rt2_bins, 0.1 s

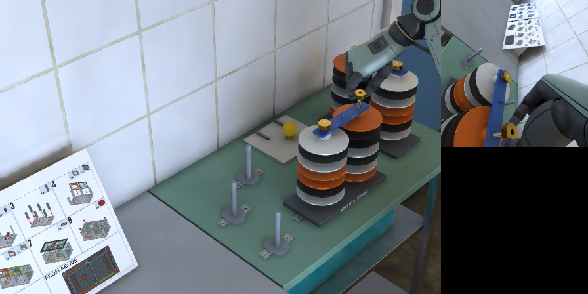R 494 60 278, 33 -7 -94, 19 98 0, 12, tips 20 34 148, 21 76 150, 8 54 76, -14 52 68. Base. Camera -613 1113 1213, 70 -41 -59, -53 -85 -3

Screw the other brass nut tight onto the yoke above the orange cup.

0 128 128 126 128 128 128 255 128 128 128 128 128 128 128 128 128 128 128 128 128 128 128
